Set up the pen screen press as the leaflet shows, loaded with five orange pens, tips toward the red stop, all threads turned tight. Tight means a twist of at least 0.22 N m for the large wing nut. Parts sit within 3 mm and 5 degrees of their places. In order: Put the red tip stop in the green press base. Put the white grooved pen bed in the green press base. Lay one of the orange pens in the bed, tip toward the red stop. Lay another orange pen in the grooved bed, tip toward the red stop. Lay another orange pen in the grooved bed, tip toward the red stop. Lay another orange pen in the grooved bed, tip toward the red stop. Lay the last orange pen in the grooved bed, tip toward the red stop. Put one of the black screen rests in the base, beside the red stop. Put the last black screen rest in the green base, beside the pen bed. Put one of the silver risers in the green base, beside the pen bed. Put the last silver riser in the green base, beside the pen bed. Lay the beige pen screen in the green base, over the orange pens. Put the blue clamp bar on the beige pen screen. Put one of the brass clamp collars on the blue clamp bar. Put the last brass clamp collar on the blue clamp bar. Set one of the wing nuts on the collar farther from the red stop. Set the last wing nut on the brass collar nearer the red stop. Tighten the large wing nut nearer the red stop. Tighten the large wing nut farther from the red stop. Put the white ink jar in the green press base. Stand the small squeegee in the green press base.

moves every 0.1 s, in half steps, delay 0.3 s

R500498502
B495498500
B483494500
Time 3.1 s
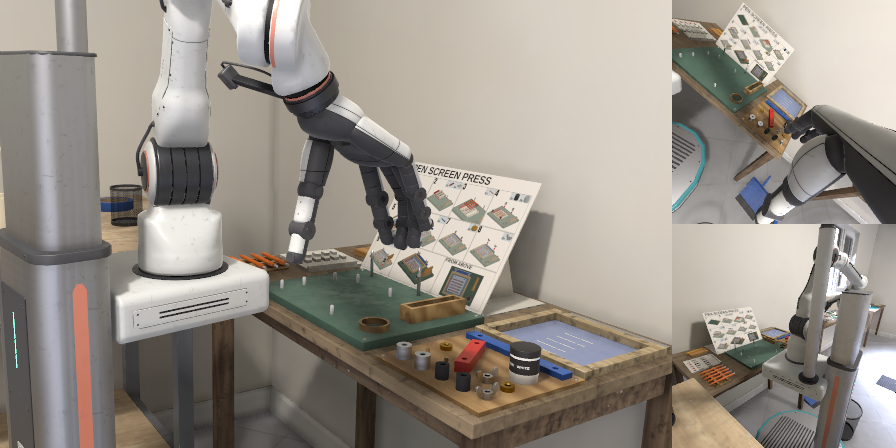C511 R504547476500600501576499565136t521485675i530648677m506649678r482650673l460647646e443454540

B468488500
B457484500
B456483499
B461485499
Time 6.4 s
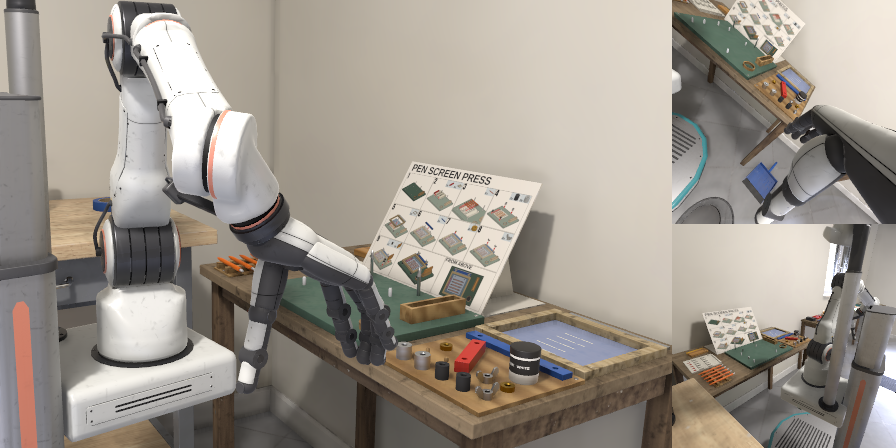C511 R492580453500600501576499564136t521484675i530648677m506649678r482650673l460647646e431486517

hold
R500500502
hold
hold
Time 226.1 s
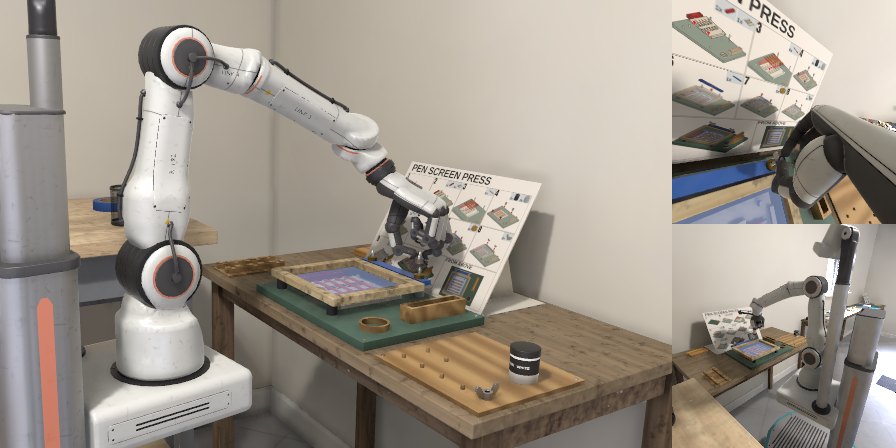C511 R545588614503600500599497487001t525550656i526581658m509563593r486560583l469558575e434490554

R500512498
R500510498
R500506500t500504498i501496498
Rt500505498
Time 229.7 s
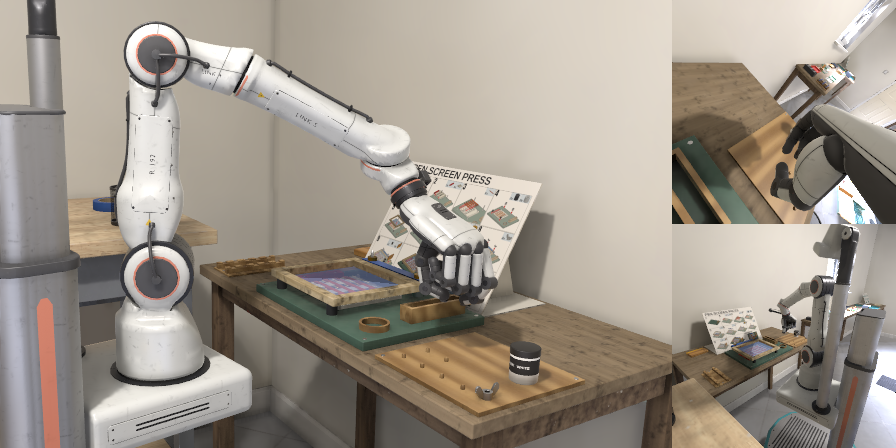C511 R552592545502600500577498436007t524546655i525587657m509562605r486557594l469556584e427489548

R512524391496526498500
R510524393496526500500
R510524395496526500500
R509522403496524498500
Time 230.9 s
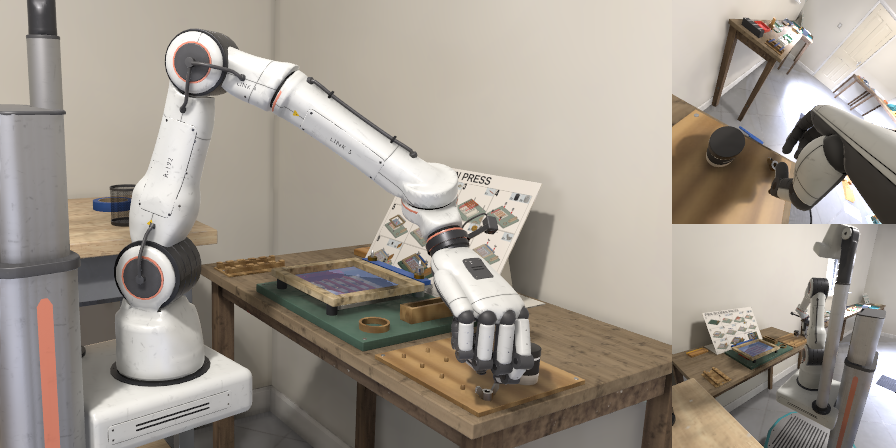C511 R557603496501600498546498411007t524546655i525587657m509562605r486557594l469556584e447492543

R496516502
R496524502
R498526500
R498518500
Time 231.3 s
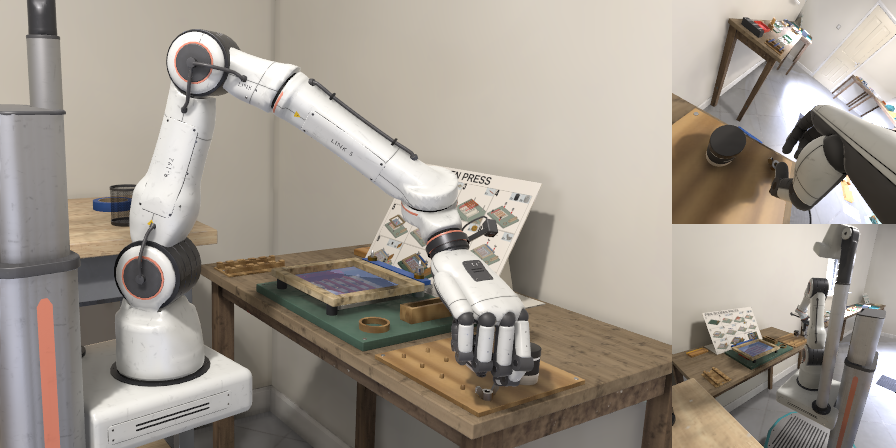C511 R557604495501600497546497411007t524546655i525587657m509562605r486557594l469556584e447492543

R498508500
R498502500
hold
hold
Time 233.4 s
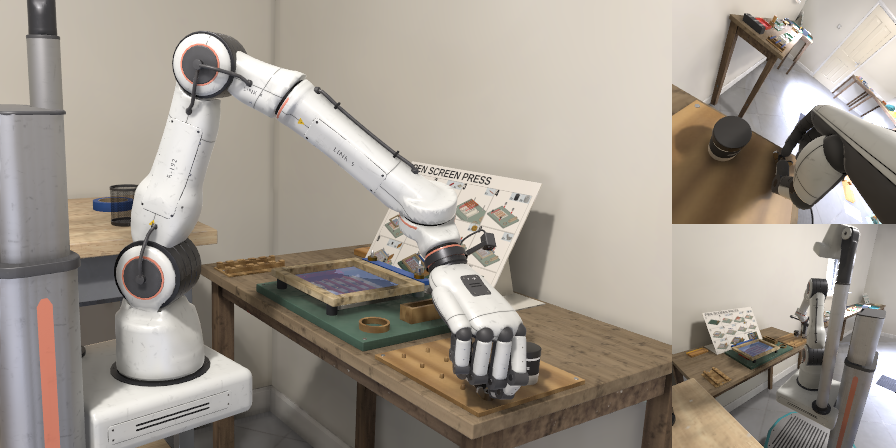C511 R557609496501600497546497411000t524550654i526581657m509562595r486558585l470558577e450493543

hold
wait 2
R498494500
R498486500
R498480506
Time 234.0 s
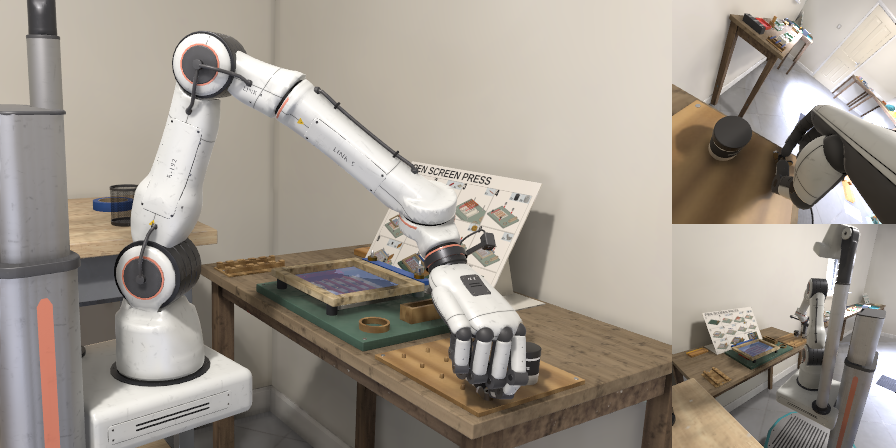C511 R557609496501600497546497411000t525550654i526581657m509563593r485560583l469558575e449493543

R495476516500496500500
R489476545498486500500
R483476571500478500500
R477476594500472500500
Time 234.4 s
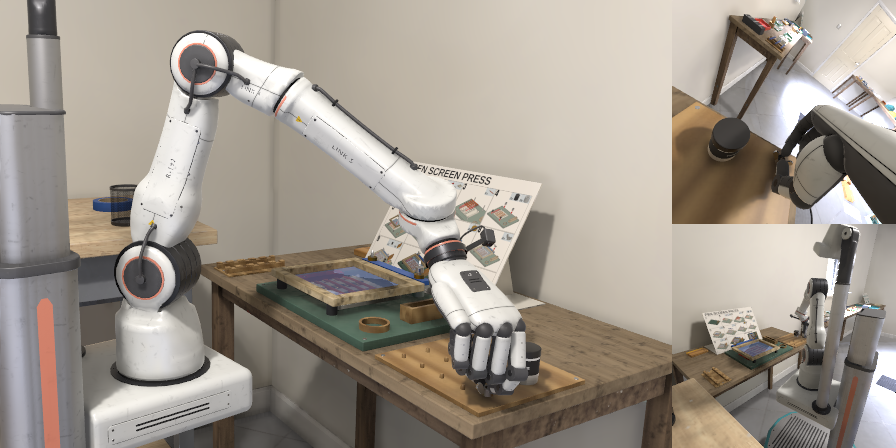C511 R556607496501600497546497411000t525550654i526581657m509563593r485560583l469558575e448492543

R476478602500468500500
R474482606502466500500
R474482608504466502500
R476482606502466502500
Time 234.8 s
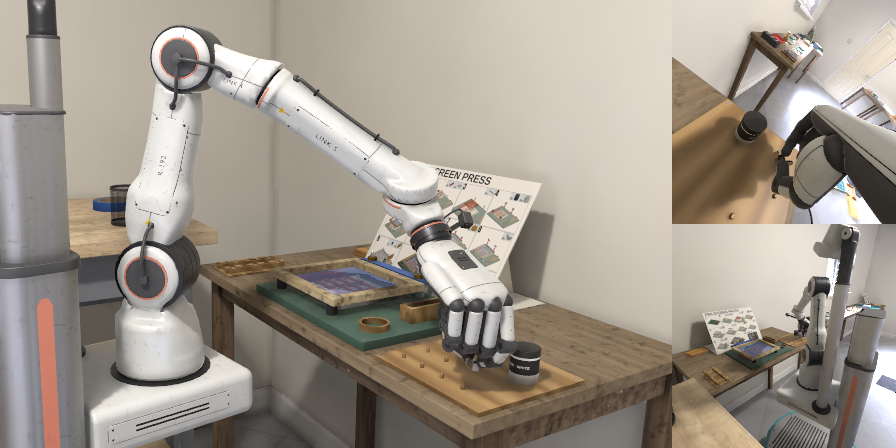C511 R553602510502600496559496419000t525550654i526581657m509563593r485560583l469558575e438490546

R476482608502466502500
R474484608504466502500
R476486606504466502500
R476486608504466502500
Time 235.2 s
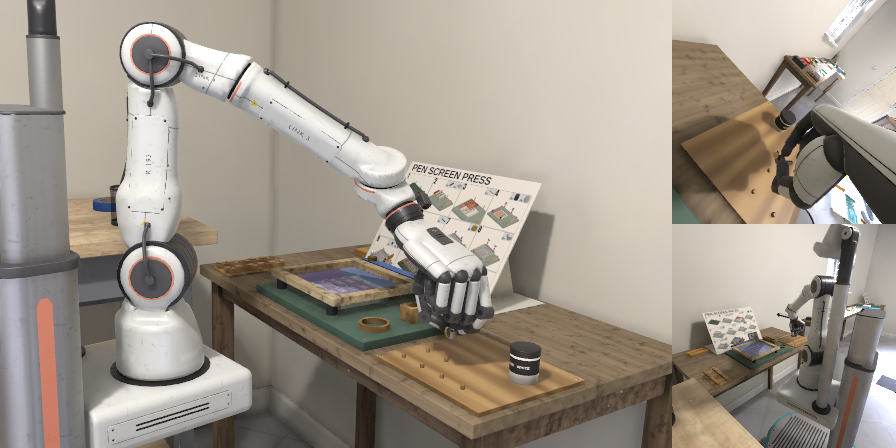C511 R548598533503600496577495436000t525550654i526581657m509563593r485560583l469558575e426489548

R478484608504466502500
R476484608504466500500
R476486610504466500500
R476488610504466502500
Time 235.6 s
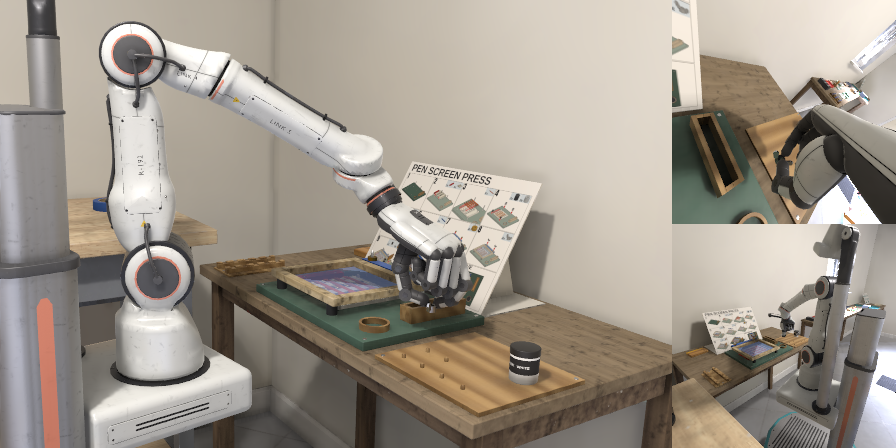C511 R544595554503600496589496455000t525550654i526581657m509563593r485560583l469558575e417490546

R476488606502466502500
R476488608502464502500
R478488606504466502500
R478488608504466502500
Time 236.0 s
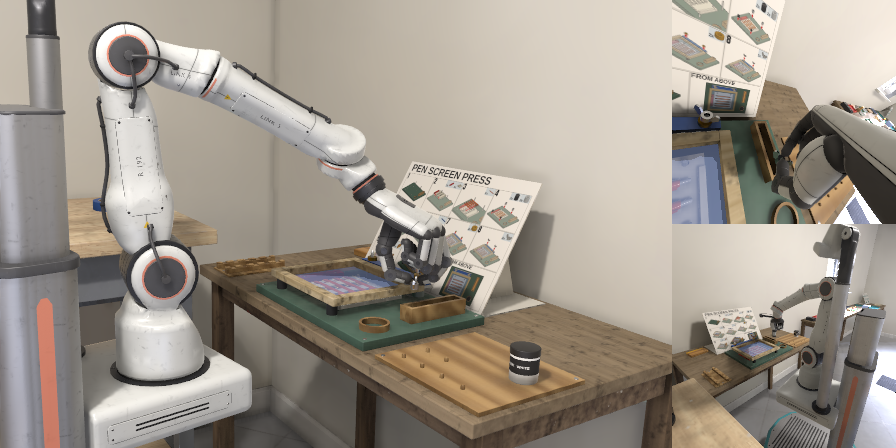C511 R538592580504600498598495481000t525550654i526581657m509563593r485560583l469558575e415490543

R476488610504466502500
R476488608504466502500
R478492606504466502500
R478492606504466502500
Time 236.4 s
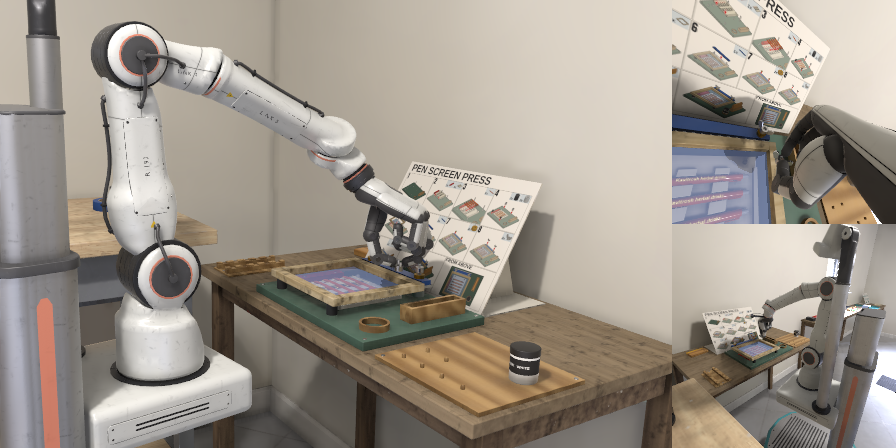C511 R534589600504600498600496504000t525550654i526581657m509563593r485560583l469558575e418490542

R478492610502466502500
R478494608502466500500
R479500600504468500500
R484506575504476502500
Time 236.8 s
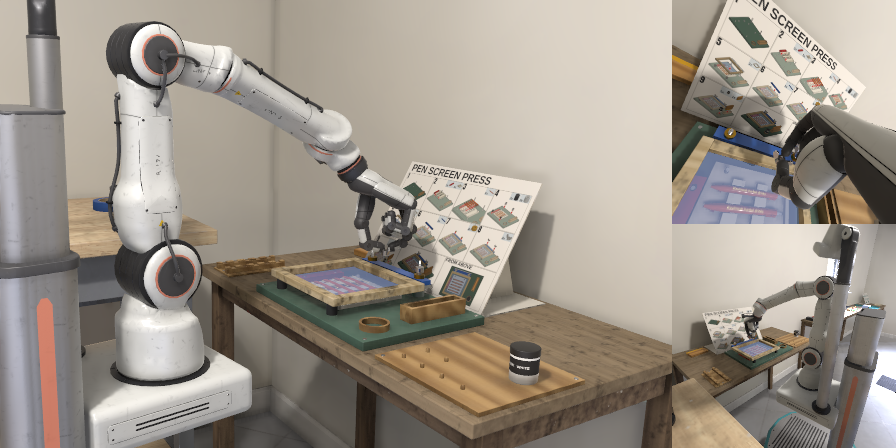C511 R528587627504600500595496532000t525550654i526581657m509563593r485560583l469558575e424489546

R491508547504486502500
R496504520
R500500504504498500500
Rt500503499i501496498
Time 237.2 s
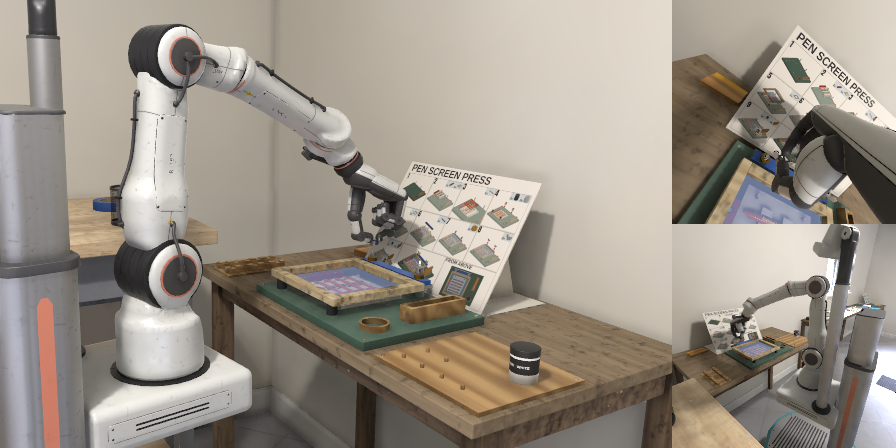C511 R524587647504600500586497552000t525550654i526581657m509563593r485560583l469558575e431490553

hold
hold
hold
hold
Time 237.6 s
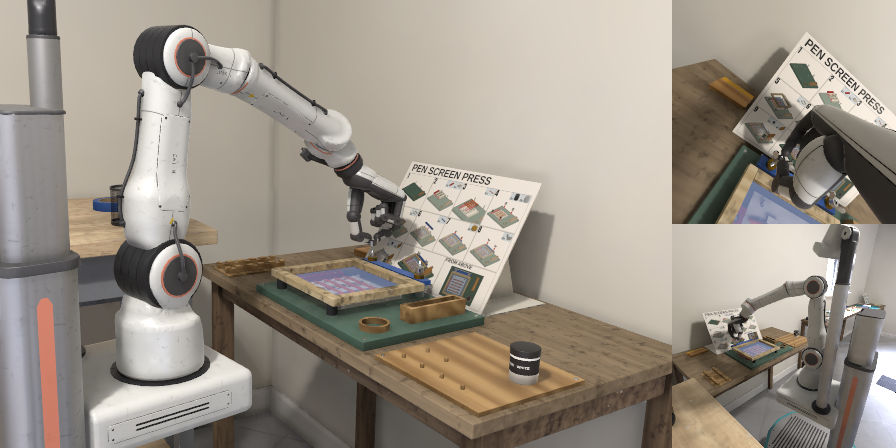C511 R523588650504600501584496554000t525550654i526581657m509563593r485560583l469558575e431490554

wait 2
R502508500
R502516502
R500518502
R500512500
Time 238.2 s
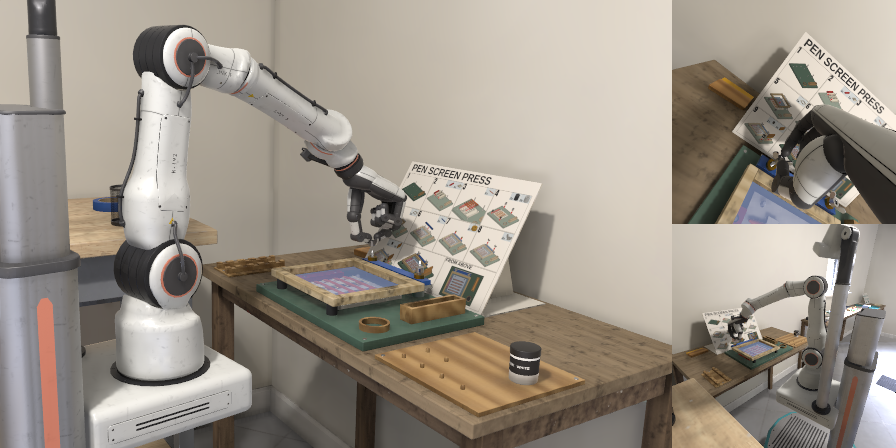C511 R523588650504600502584496554000t524550655i526581657m509563593r485560583l469558575e431490554

R500512498
R500514498
R500512498
R500506498
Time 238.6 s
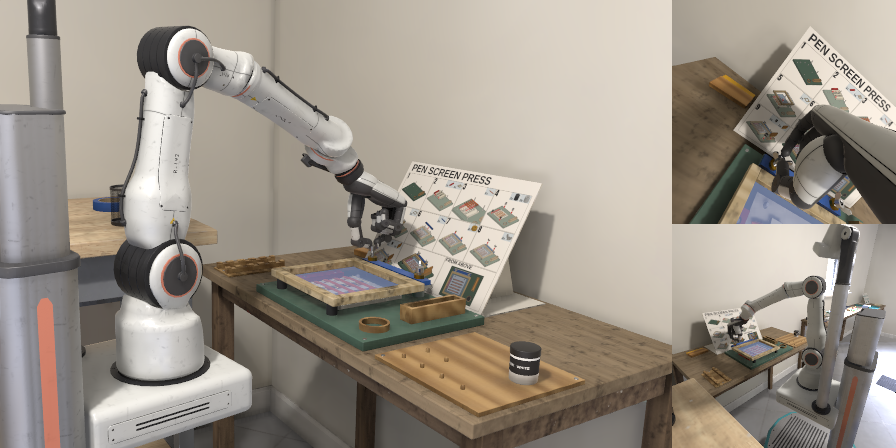C511 R524592651504600502584496554000t524550655i526581657m509563593r485560583l469558575e433490556

R500504498
hold
hold
Rt500502499i500498499
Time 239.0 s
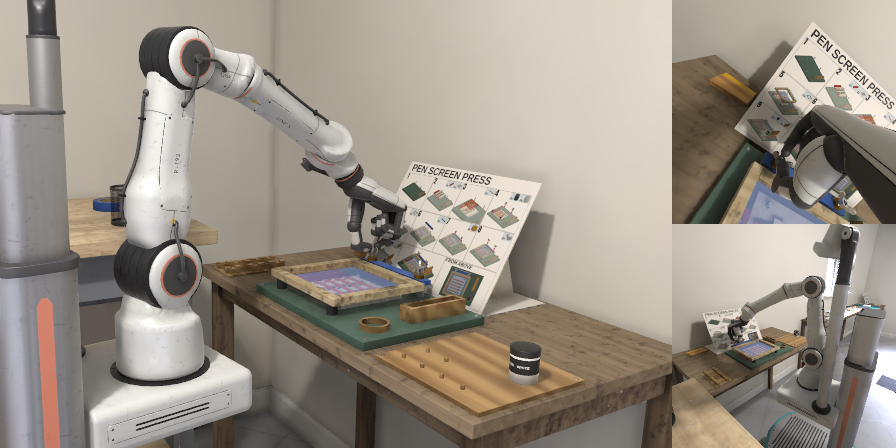C511 R524594651504600502584496554001t524550655i526581657m509563593r485560583l469558575e433490556

Rt500501500i500500501
Rt500499500i500501500
Rt500498500i500502500
Rt500497500i500503500
Rt500496500i499504500
Ri499504500
Rt500499500m500499503r500499502l500499502
Rt500501500m500499507r501497505l501498505
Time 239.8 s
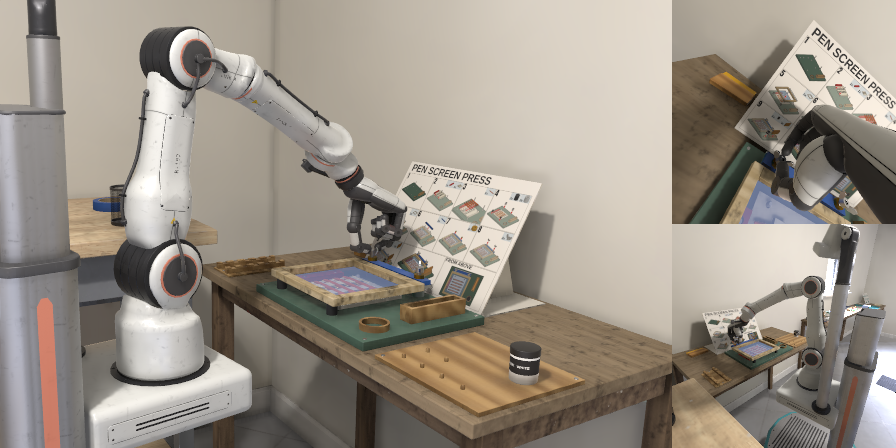C511 R524594651504600502584496554004t524547655i526583656m509563593r485560583l469558575e433490556

Rm500500508r501497505l501498506
R498490498m500500503r500497505l501499506
R496474498m500500503r500500503l501500502
R483460487m500500503r500500503l500500503
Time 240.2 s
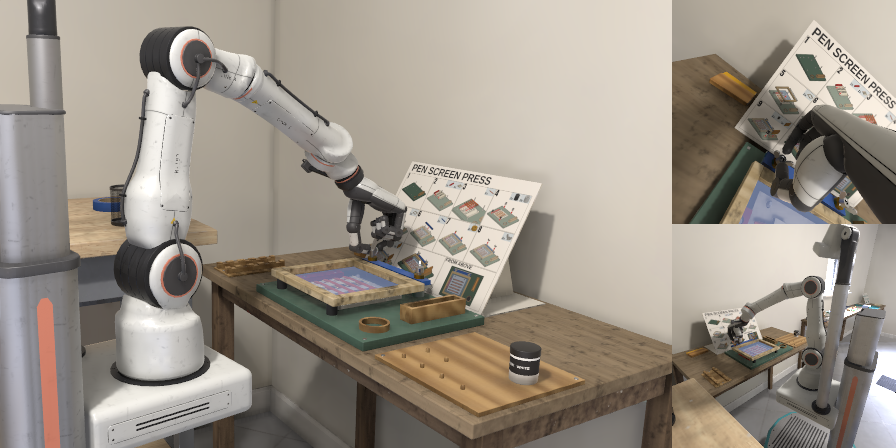C511 R524594651504600502584496554007t524546655i525586656m509561598r486558586l469556579e434490557

R458452471r500500503
R447458464m500500503r500500503l500500502
R458470471m500500503
R475488484r500501502
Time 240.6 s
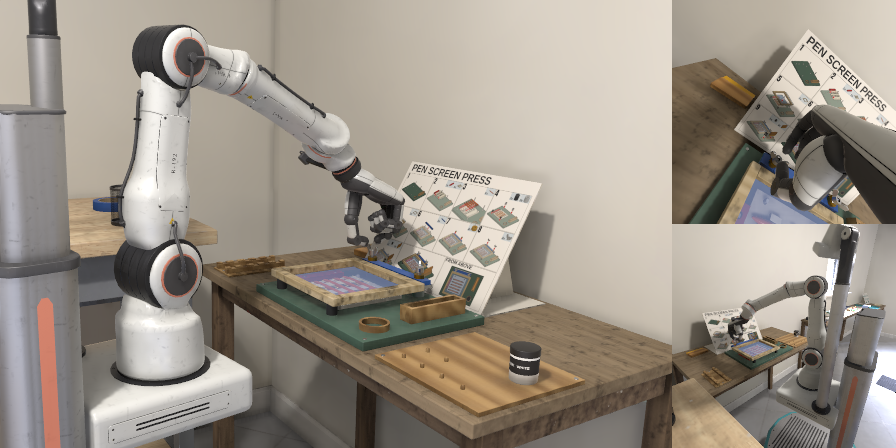C511 R521589649504600502584496554006t524547655i525587657m509562602r486556591l470556583e431490554

hold
R498500498
hold
hold
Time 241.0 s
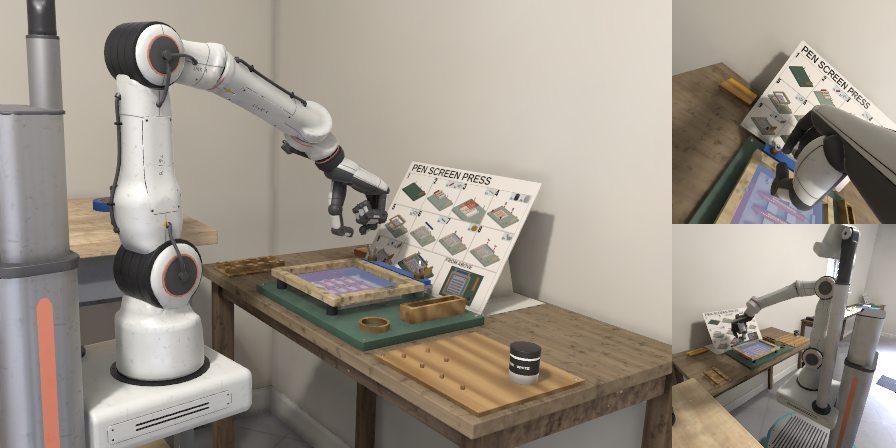C511 R513583644504600502584495554006t524547655i525587657m509561605r486557593l469556585e423489545

Rt505503501i500504502m499500502
Rt535519502i497529512m499501520r500499507l501500502
Rt559542491i502577507m496542565r497513549l499501523
Rt561564472i508595490m495616562r491573576l489531557
Rt532573456i510576475m498644521r489634545l475591552
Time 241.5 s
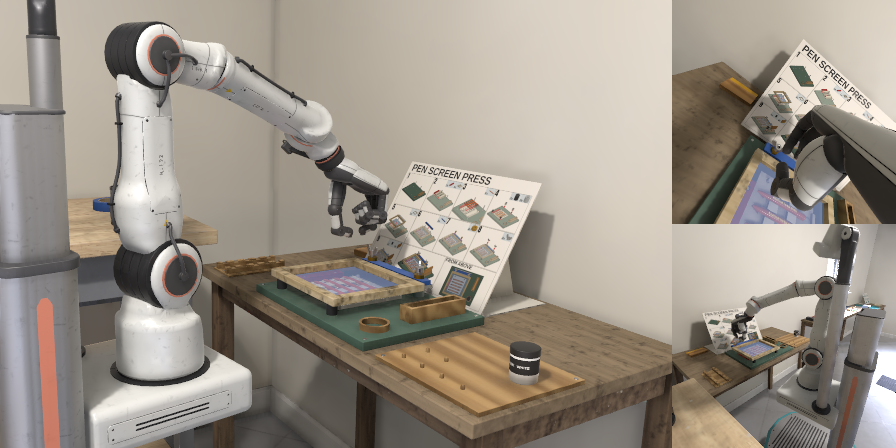C511 R513583644504600502584496554006t525547655i525587657m509561606r486557594l469556585e423489545

Rt493564457i511536479m501608480r492626501l472610515
Rt485538472i507513489r498572474l479583481
R500498498t492513488i503500502m501508493
Rt499490507i492468524m500473516r501491506l498506495
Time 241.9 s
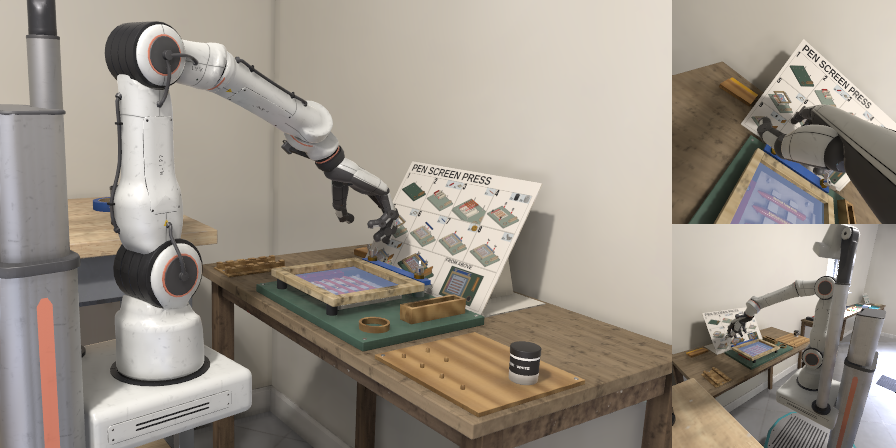C511 R513584644504600502584496554037t592597641i529675660m504636680r480595664l467568629e423489545

Rt493468519i487423538m499405522r503434524l504470518
Rt477450519i489390528m502363477r508376495l517417517
Rt460439504i497407508m503388440r509380441l526392473
Rt460447492i500449496m504448438r507430430l522421445
